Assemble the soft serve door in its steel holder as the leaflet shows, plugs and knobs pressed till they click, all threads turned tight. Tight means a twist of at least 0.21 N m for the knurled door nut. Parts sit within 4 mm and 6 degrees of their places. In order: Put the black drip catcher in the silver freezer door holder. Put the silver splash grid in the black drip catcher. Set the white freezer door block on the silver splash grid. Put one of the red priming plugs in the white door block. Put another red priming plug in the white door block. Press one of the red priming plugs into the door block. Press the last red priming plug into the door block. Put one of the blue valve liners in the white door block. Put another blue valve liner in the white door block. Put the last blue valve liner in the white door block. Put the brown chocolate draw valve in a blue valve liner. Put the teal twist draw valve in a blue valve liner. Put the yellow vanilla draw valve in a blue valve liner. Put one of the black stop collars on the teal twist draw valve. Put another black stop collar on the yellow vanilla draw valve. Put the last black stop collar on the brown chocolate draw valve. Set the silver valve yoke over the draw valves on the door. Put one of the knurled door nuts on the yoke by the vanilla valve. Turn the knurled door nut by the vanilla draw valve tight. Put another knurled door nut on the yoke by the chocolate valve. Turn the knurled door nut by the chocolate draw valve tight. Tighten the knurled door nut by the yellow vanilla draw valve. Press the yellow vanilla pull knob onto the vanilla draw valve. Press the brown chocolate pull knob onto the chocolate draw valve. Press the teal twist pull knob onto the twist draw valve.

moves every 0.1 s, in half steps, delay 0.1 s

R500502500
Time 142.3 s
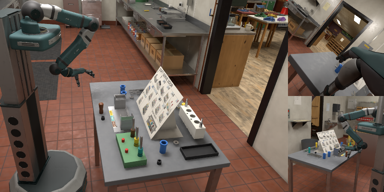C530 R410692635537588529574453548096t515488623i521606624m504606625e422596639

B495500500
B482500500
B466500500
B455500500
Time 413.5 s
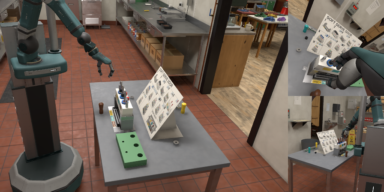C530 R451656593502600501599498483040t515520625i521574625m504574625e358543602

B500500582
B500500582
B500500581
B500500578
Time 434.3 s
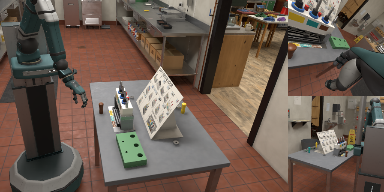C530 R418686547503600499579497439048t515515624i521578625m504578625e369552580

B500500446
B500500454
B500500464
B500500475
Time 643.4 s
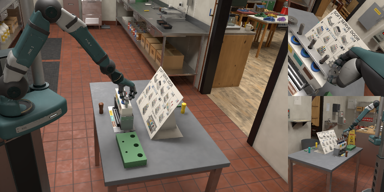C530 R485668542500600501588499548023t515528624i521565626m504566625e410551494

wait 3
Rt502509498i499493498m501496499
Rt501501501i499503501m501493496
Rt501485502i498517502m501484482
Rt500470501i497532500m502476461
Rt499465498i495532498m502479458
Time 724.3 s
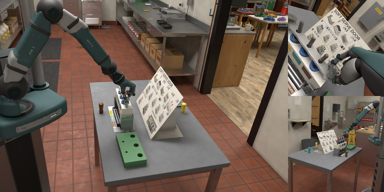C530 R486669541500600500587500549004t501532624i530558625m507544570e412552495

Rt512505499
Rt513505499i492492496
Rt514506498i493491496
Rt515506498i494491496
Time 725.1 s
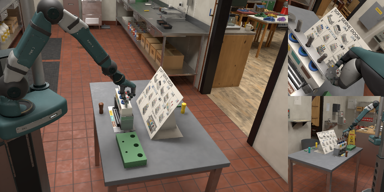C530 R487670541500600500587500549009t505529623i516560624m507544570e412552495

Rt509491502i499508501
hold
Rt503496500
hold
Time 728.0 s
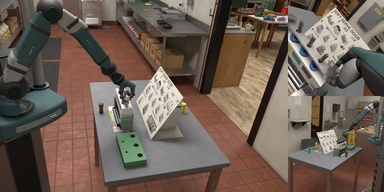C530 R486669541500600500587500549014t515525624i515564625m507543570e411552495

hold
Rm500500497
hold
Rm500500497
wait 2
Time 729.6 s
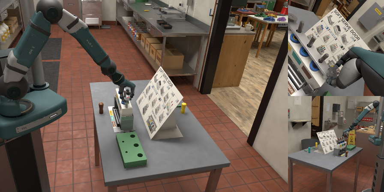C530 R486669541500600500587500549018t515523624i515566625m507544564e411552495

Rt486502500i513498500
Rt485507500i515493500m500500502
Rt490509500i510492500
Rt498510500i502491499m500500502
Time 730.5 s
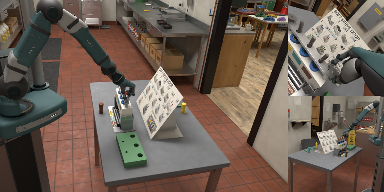C530 R486669541501600500587499549004t501533625i530558626m507544568e411552495

Rt512505499i493492496
Rt513506498i492492496m500500501
Rt514506498i492491496
Rt515506498i493491496
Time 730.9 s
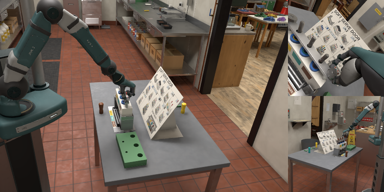C530 R487670541501600500587499549007t502531624i525561625m507544569e412552495

Rt515507499i494490497
Rt515508499
Rt511495501i498504500
Rt510492501i499507500
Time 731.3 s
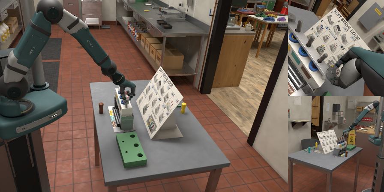C530 R487670541501600500587499549009t505529623i516561625m507544569e412552495

Rt509492501i500507500
Rt498497500i504503500
Rt489501500i511499500
Rt485506500i515494500
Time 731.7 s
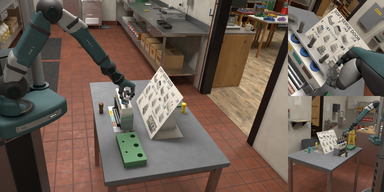C530 R486669541501600500587499549021t514521624i516568625m507544569e411552495

Rt487508500i513492500
Rt494509500i505492500
Rt503511500i497490499
Rt509512499i493488497
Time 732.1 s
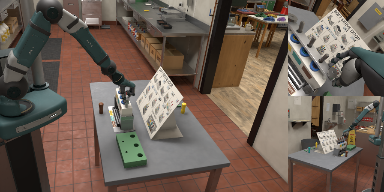C530 R486669541501600500587500549010t498528624i532561625m507544569e411552495

Rt510507500i493490497
Rt510505500
Ri494491497
Rt511505499i493491496
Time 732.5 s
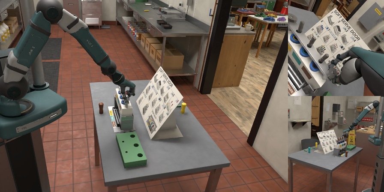C530 R486669541501600500587499549005t501532624i529559626m507544569e411552495

Rt512505499i492492496
Rt514506499i492491496
Rt515506498i494491496
Rt515507498i495490496
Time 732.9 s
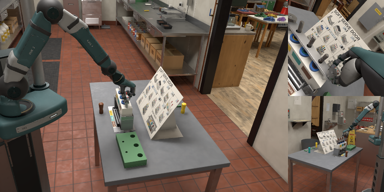C530 R487669541501600500587499549007t502531624i523561626m507544569e412552495

Rt516507498i496490496
Rt512508499i498491497
Rt511502500i499497499
Rt510494501i499505500
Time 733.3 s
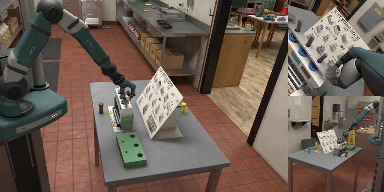C530 R487670541501600500587499549009t505529623i516561625m507544569e412552495

Rt510491502i499508501
Rt507494501
hold
hold
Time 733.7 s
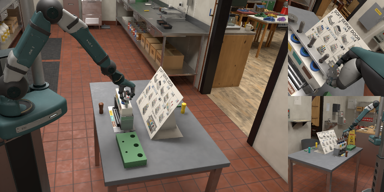C530 R486669541501600500587499549020t515521625i515568626m507544569e411552495

hold
hold
Rt500502500i500502500m500500502
Ri500503500
Rt500504500i500497500m499499504
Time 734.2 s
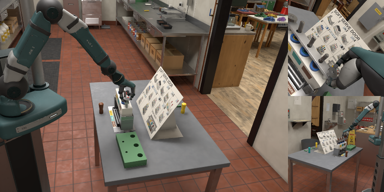C530 R486669541501600500587500549021t515521625i515570626m507544570e411552495

Rt500506500i500494500
Ri500494500
Rt499500500i500493500m500500501
Rt500503499i500497499
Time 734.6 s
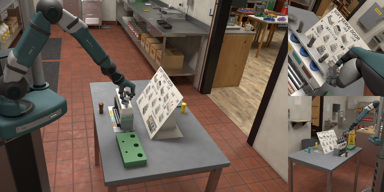C530 R486669541501600500587500549016t515524625i515565626m506543574e411552495

Rt500507498i500493498m500500499
Rt501512498i501491497m500500497
Rt501513497i502489497
Rm500500497
Rm500500497
Rm500500497
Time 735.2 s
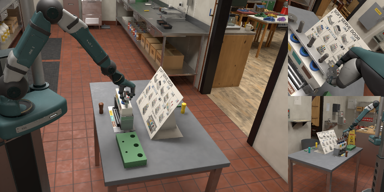C530 R486669541500600500587500549014t516525624i516564626m506543571e411552495

hold
Rm500500497
hold
Rm500500497
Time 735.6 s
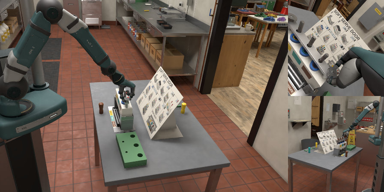C530 R486669541501600500587499549014t516525624i516564626m506544567e411552495

hold
Rm500501498
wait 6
Rt501508498i501492498m500500501
Rt500498500i500502500m500500502
Rt499495500i501505500m500500503
Rt494497500i505504500m500500503
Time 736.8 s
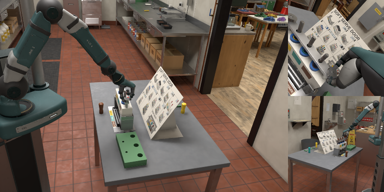C530 R486669541501600500587499549017t516523624i516565626m506544565e411552495

Rt488501500i512500500
Rt485506500i515494500m500500502
Rt487508500i512493500
Rt495509500i504491499m500500502
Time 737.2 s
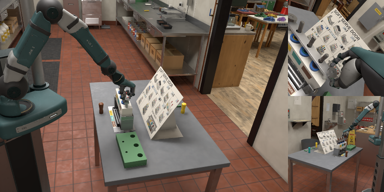C530 R486669541501600500587499549015t502524625i530565626m506544568e411552495

Rt504511499i497489498
Rt509512499i492488497
Rt510507500
hold
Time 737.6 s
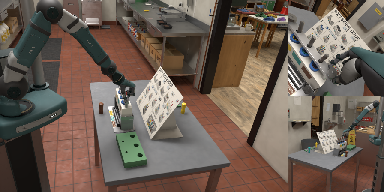C530 R486669541501600500587499549004t501533624i530558626m506544570e411552495

Rt510505500i494491497m500500501
Rt512505499i493492497
Rt513506498i492492496
Rt515506498i492492496
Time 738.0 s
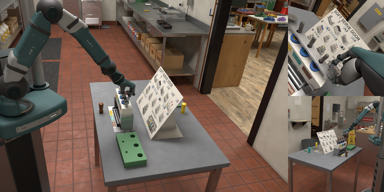C530 R486669541501600500587499549006t501531624i527560626m506544570e411552495

Rt516507498i493491496
Rt516507498i494490496
Rt516508499i496490497
Rt513496501i497503500
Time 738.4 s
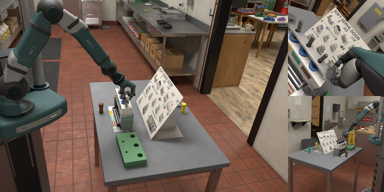C530 R487670541501600500587499549009t505529623i517561625m506544571e412552495

Rt512493502i498506501
Rt511492501i499507500
Rt501496500i502503500
Rt491499500i509501500
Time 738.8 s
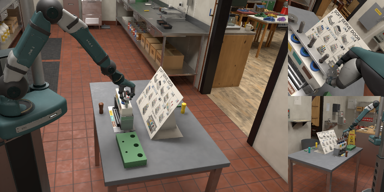C530 R486669541501600500587499549020t517522625i515568626m506545571e411552495

Rt484504500i515496500
Rt484508500i515493500
Rt491509500i508492500
Rt500511500i500490499
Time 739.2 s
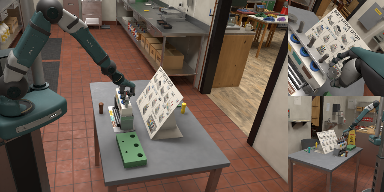C530 R486669541501600500587500549014t500525625i532563626m506545571e411552495

Rt507512499i494488497
Rt509512499i493488497
Rt510506499i494491497
Ri493492497
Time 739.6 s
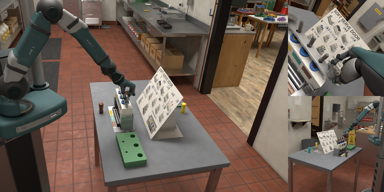C530 R486669541501600500587499549004t501533625i531558626m506545571e411552495

Rt511505499i493492496
Rt512505498i492492496
Rt514506498i492492496
Rt515507498i492491496
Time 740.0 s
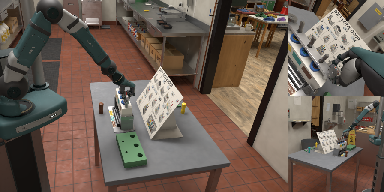C530 R486670541501600500587499549007t502531623i525561626m506545571e411552495

Rt516507499i494491497
Rt516508499i495490497
hold
Rt511505499i499494498
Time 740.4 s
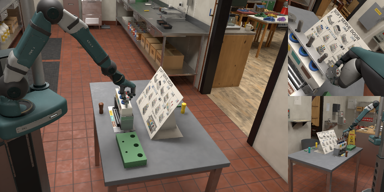C530 R487670541501600500587499549009t506529623i516562625m506545571e412552495

Rt511497501i499502500
Rt512492501i499507501
Rt511493501
Rt504497500
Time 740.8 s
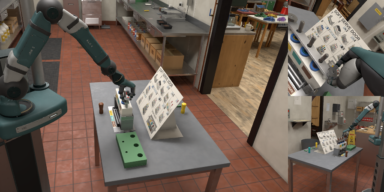C530 R486669541501600500587499549018t515523624i515566626m506545571e411552495

Rt500498500i501502500
Rt499499500
Rt500501500i499500500
Rt499501500i499501500m500500502
Rt499502500i500502499m500499504
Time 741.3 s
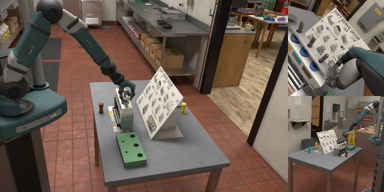C530 R486669541501600500587499549021t517521624i515569626m506545571e411552495

hold
Rt499505500i500493500
Rt499505500i500495500
Rt499500500i500494500
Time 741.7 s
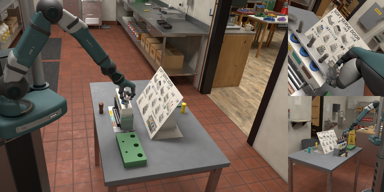C530 R486669541500600500587500549017t516523625i515567626m506543574e411552495

Rt500501500
Rt500505499i501494499m500500499
Rt500510498i501491498m500500497
Rt501513497i502489497
Rm500500497
Ri502489497m500500497
Rm500500497
Rm500500497
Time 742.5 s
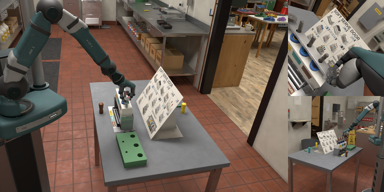C530 R486669541501600500587500549014t515525624i516564626m506544570e411552495

hold
Rm500500497
hold
Rm500500497
hold
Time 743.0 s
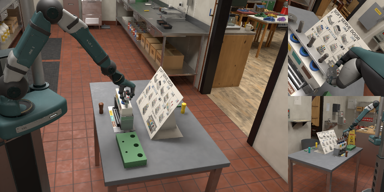C530 R486669541501600500587499549014t516525624i516564626m507544566e411552495

hold
Rm500501498
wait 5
Rt501506498i501494498m500500501
Rt500496500i500504500m500500502
Rt498495500i501505500m500500503
Rt493497500i507503500
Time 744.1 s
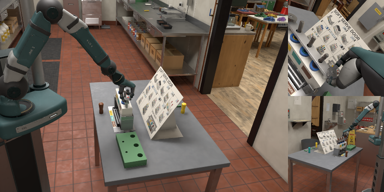C530 R486669541501600500587499549017t516524624i516565626m507545564e411552495

Rt487502500i513498500m500500502
Rt485507500i515493500m500500502
Rt489509500i510492500
Rt497510500i502491499m500500502
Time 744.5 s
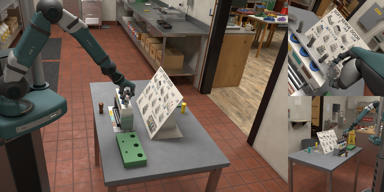C530 R486669541501600500587499549017t503523624i529565626m507545566e411552495

Rt505511500i495489498
Rt509512499i493488497
Rt510506500i494491498
Ri494491497
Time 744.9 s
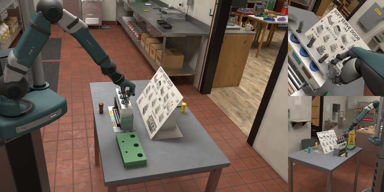C530 R486669541501600500587499549004t501533624i531558626m507545568e411552495

Rt510505499i493492496m500500501
Rt511505499i492492496
Rt513506498i491492496
Rt515506498i492492496
Rt516507498i493491496
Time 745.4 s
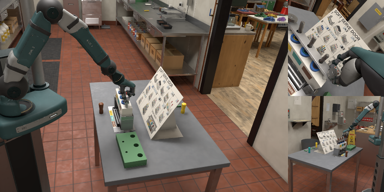C530 R486669541501600500587499549007t502531624i525561626m507545569e411552495

Rt516507499i494490497
hold
Rt513495501i497503500
Rt512492501i499506500
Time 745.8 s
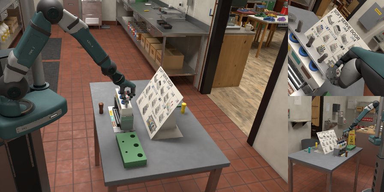C530 R487669541501600500587499549009t506529623i516561625m507545569e412552495

Rt510493501i499507500
Rt499497500i504503500
Rt489500500i511500500
Rt484505500i516495500
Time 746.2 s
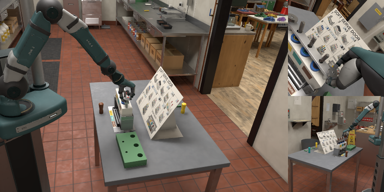C530 R486669541501600500587499549021t516521624i516568626m507545569e411552495

Rt484508500i513492500
Rt493509500i506492500
Rt502511500i498490499
Rt509512499i494488497
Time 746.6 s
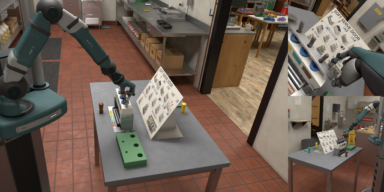C530 R486669541501600500587500549011t498527625i532561626m507545569e411552495

Rt511508500i494490497
Ri494491497
Rt510505499i493491497
Rt510505499i492492497
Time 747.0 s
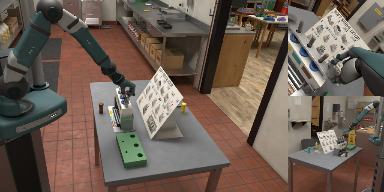C530 R486669541501600500587499549005t502532625i530558626m507545569e411552495

Rt512506498i492492496
Rt514506498i492492496
Rt516507498i493491496
Rt516507498i494490496
